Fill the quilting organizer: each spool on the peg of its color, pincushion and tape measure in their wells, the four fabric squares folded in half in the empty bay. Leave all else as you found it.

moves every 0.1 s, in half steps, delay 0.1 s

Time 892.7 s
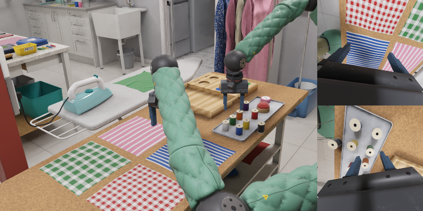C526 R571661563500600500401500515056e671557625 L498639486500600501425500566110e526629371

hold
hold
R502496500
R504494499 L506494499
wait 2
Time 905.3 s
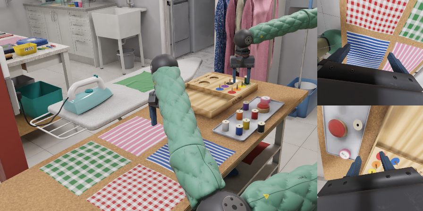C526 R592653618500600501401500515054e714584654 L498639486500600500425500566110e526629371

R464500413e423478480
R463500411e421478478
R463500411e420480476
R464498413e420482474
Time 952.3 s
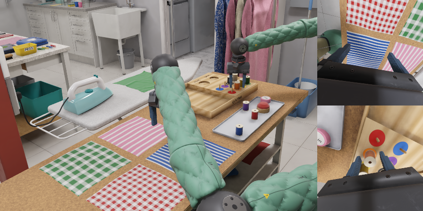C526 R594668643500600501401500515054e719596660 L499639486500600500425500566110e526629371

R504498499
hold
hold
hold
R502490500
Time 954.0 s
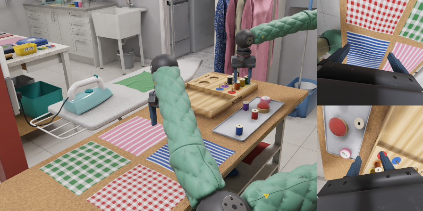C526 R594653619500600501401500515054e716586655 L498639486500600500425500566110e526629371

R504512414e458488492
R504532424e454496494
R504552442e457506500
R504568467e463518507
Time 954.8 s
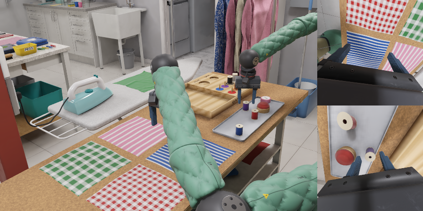C526 R595673599500600501401500515054e704586655 L499639486500600500425500566110e526629371

R502524500
R502510500
hold
hold
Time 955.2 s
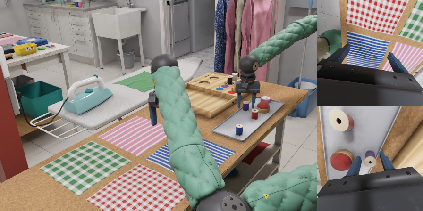C526 R595677599500600500401500515054e703589656 L499639486500600500425500566110e526629371

hold
R502496502500500500494
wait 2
R502498500500500500494
hold
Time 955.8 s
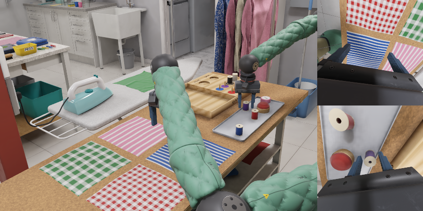C526 R595677599500600501401500515048e703589656 L499639486500600500425500566110e526629371

R502498500500500500494
hold
R504498501500500502494
hold
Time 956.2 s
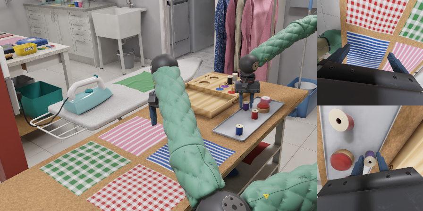C526 R595677599500600501401500515036e703589656 L499639486500600500425500566110e526629371

R502498500500500500494
hold
R502498500500500500494
hold
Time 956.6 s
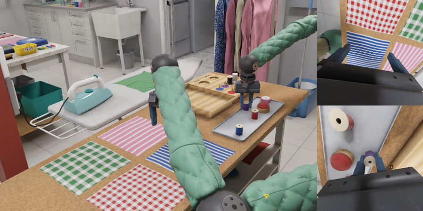C526 R595677599500600501401500515027e703589656 L499639486500600500425500566110e526629371

hold
R502490500
R502478500
R502462500
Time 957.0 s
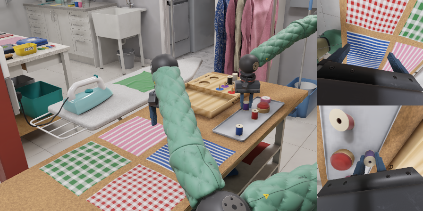C526 R595676599500600501401500515027e703589656 L499639486500600500425500566110e526629371

R504450501e503484493
R504434499e504478489
R502422502e508474488
R498418513e508480490
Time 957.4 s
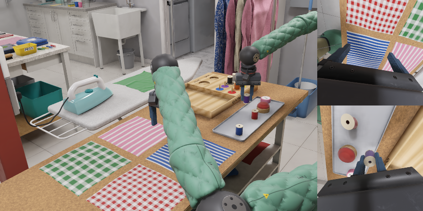C526 R595665599500600501401500515027e705585654 L499639486500600500425500566110e526628371

R495418529e511484492
R489436553e510496498
R485458572e505506503
R483480584e499516508
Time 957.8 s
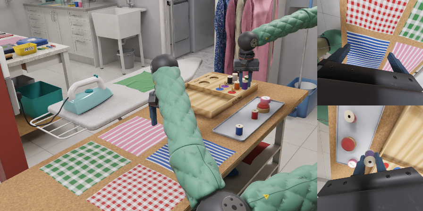C526 R593651606500600500401500515027e710581653 L499639486500600500425500566110e526629371

R481492587e496518509
R481498587e492520510
R479498587e488520510
R480498589e485520509
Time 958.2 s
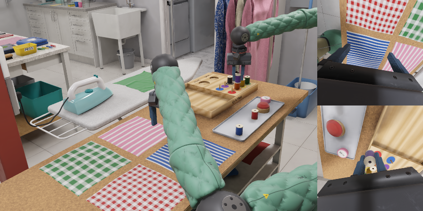C526 R588650624500600500401500515027e711584654 L498639486500600500425500566110e526629371

R480498589e483518507
R480498591e479518508
R480498589e479518508
R481500585e475518507
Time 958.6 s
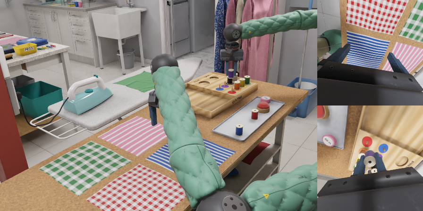C526 R584650643500600500401500515027e710588656 L499639486500600500425500566110e526629371

R485508574e472518505
R490522555e475520507
R497534527e479518506
R500532510
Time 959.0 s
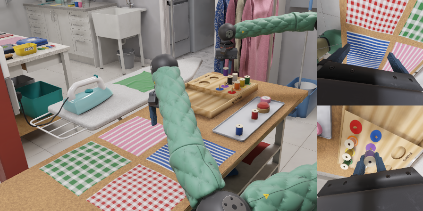C526 R580653656500600500401500515027e708591657 L498639486500600500425500566110e526629371

R502522502
R502512500
hold
hold
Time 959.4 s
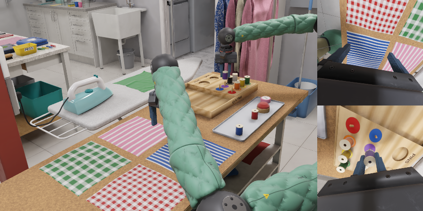C526 R580658656500600501401500515027e707593658 L499639486500600500425500566110e526629371

hold
R504498501
R504502501
R504506501
R504508499
R504508499
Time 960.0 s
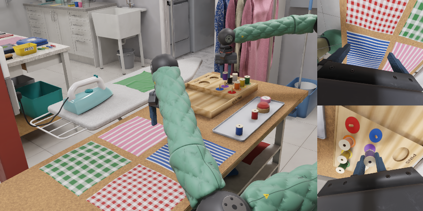C526 R580659657500600501401500515027e707593658 L499639486500600500425500566110e526629371

R504508499
R502508502
R502508502
R502508500
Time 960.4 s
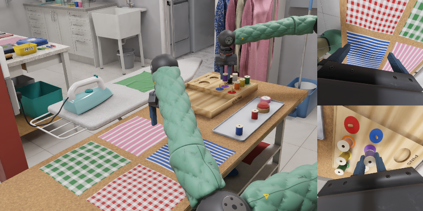C526 R580661657500600501401500515027e707594659 L499639486500600500425500566110e526629371

R504508499
R504508499
R502510502
R502510500
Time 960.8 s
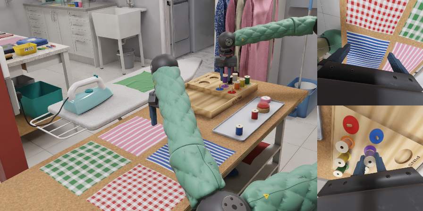C526 R581663656500600501401500515027e707595659 L499639486500600500425500566110e526629371

R502510500
R504508499
R504508501
R504508499
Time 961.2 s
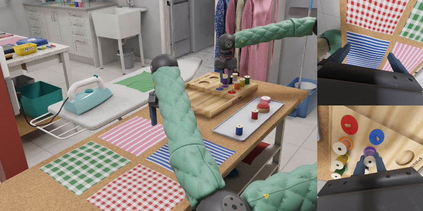C526 R580665657500600501401500515027e707596659 L499639486500600500425500566110e526629371

R502508500
R502506500
R502506502
hold
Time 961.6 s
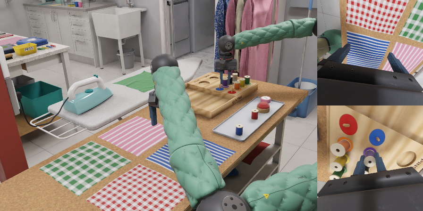C526 R580668657500600501401500515027e707597660 L499639486500600500425500566110e526629371

hold
R502498500
hold
hold
R502498500500500500527
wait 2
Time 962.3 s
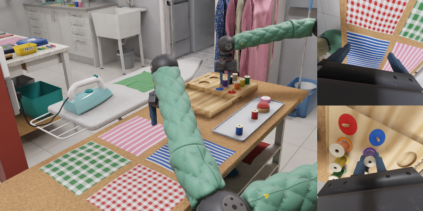C526 R580668657500600501401500515027e707597660 L499639486500600500425500566110e526629371

hold
hold
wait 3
R504490499
R504480499e489492496
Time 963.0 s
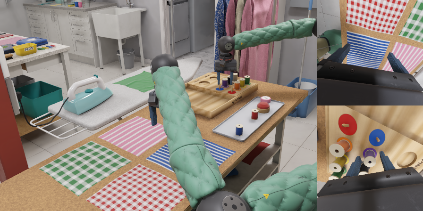C526 R580668657500600501401500515054e707597660 L499639486500600500425500566110e526629371

R504464499e489486494
R504450499e491486494
R504436491e492482491
R508432478e492478489
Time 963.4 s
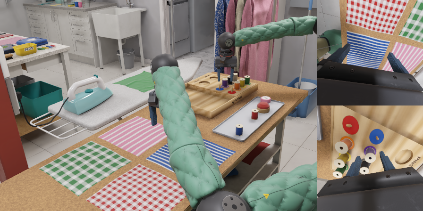C526 R581662656500600501401500515054e707594659 L499639486500600500425500566110e526629371

R514450453e496478491
R519474429e499484494
R521492415e497490496
R522498412e495490495
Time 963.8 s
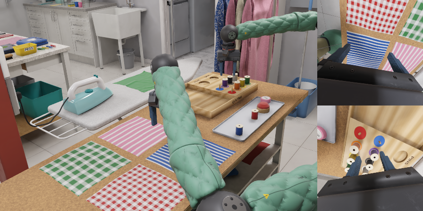C526 R583653648500600501401500515054e709589657 L499639486500600500425500566110e526629371

R522502412e493492495
R522500412e491490494
R522500412498500500500e489490494
R522500412e485490495
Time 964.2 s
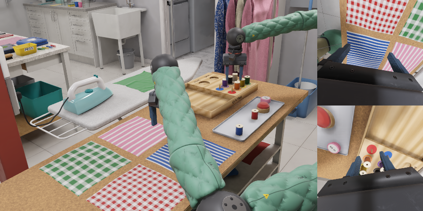C526 R587653629500600501401500515054e710587656 L499639486500600500425500566110e526629371

R524502410e482486493
R522500412e480484491
R522500412e476484490
R522500410e473484489
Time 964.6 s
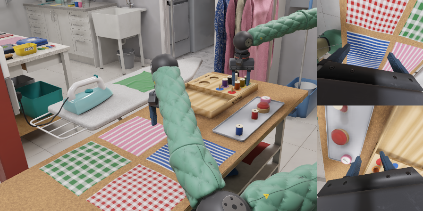C526 R591654611500600501401500515054e709583654 L499639486500600500425500566110e526629371

R524502412e472484489
R524502412e469482487
R522502412e465480486
R521508415e463484487
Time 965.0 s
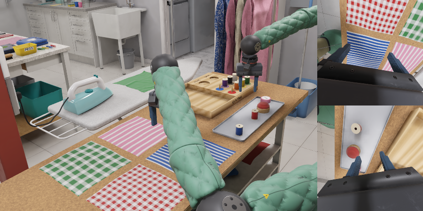C526 R595654593500600501401500515054e706578651 L499639486500600500425500566110e526628371

R521528425e457492488
R517550438
R512566463
R507572484e461526507
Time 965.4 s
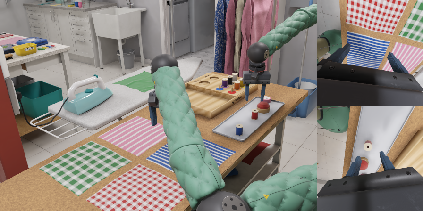C526 R598660577500600501401500515054e699576648 L499639486500600500425500566110e526629371

R504566497e467526508
R502552500
R504536499
R504524499
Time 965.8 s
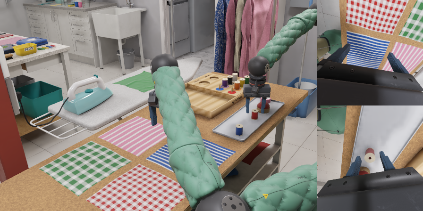C526 R599674576500600500401500515054e693580650 L499639486500600500425500566110e526629371

R502510502
hold
hold
hold
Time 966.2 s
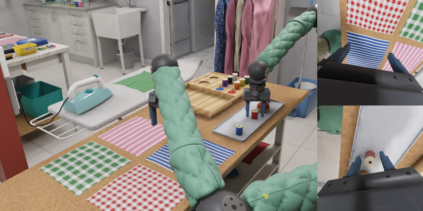C526 R599677576500600500401500515054e692582651 L499639486500600500425500566110e526629371

R502498500500500500494
hold
hold
R502498500500500500494
hold
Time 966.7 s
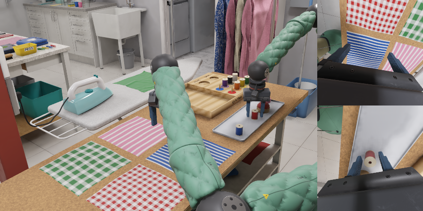C526 R599677575500600500401500515042e692582651 L499639486500600500425500566110e526629371

R504498501500500500494
R504496501
R502496500500500500494
R502498500
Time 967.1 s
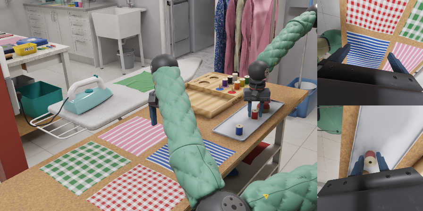C526 R599677576500600500401500515030e692582651 L499639486500600500425500566110e526629371

R502498500500500500494
hold
R502498500500500502494
hold
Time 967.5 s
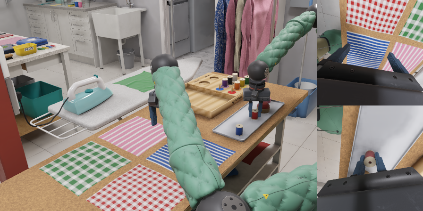C526 R599677575500600500401500515028e692582651 L499639486500600500425500566110e526629371

R504498501500500500500
hold
hold
R502498500
R502492500
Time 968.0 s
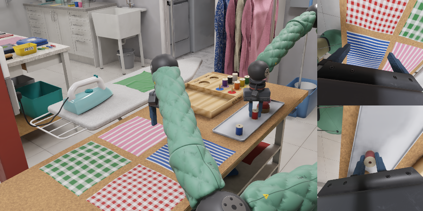C526 R599677576500600500401500515028e692582651 L499639486500600500425500566110e526629371

R502484500
R502472500e501490496
R502458500e505486493
R502440500e511482492
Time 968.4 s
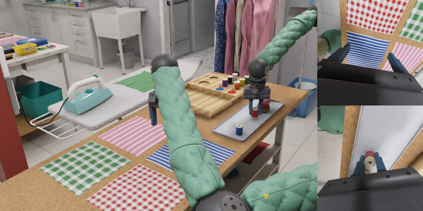C526 R599674576500600500401500515028e693581650 L499639486500600500425500566110e526629371

R502426500e515480491
R501418508e521478492
R498414521e523482494
R494426542e527494501
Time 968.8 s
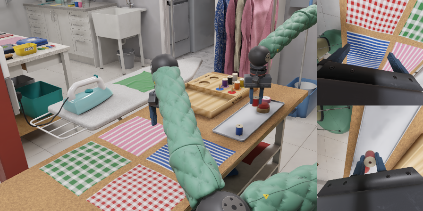C526 R599659576500600501401500515028e698576648 L499639486500600500425500566110e526629371

R488448565e524508508
R484472580e519520515
R480488589e515526517
R482496591e509528517
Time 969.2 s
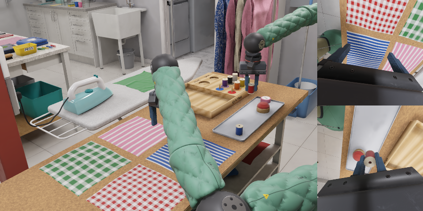C526 R596650590500600500401500515028e705576649 L499639486500600500425500566110e526629371

R482498591e507528517
R482496591e505526515
R482498589e500524512
R482498589e498522511
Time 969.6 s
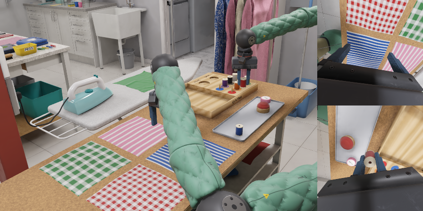C526 R591650608500600500401500515028e709581653 L499639486500600500425500566110e526629371

R482498589e494522511
R481500587e492520510
R483504583e490520510
R488514565e485520509
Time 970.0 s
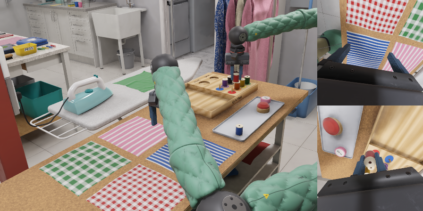C526 R587650627500600500401500515028e710585655 L499639486500600500425500566110e526629371

R495528540
R499536518
R501530506
R502518500
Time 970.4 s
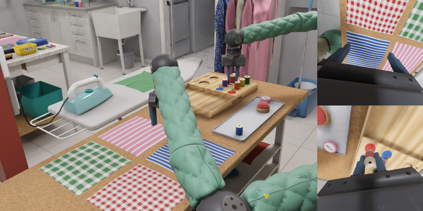C526 R585656634500600500401500515028e710589656 L499639486500600500425500566110e526629371

hold
hold
hold
R502498502
R502502502
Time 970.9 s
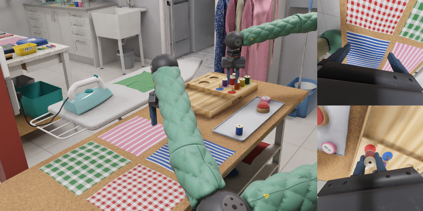C526 R585658634500600501401500515028e709590657 L499639486500600500425500566110e526629371

R504506501
R504508501
R504508501
R502508502
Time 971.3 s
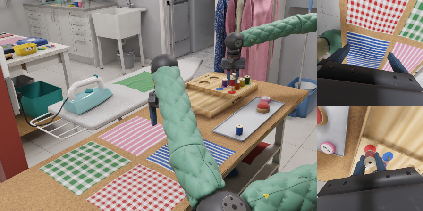C526 R585660634500600501401500515028e709590657 L499639486500600500425500566110e526629371

R502508500
R502508500
R502508500
R504508499
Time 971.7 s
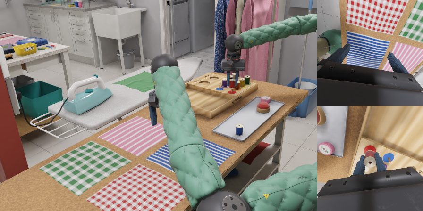C526 R585662634500600501401500515028e709591658 L499639486500600500425500566110e526629371

R504508499
R502508502e488502500
R502508502
R502508500
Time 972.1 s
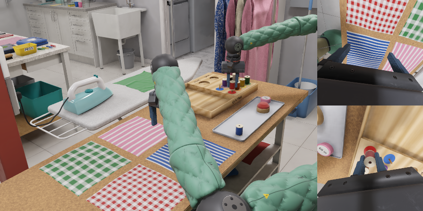C526 R585664634500600500401500515028e709592658 L499639486500600500425500566110e526629371

R504510499
R504510499
R502510502
R502508502
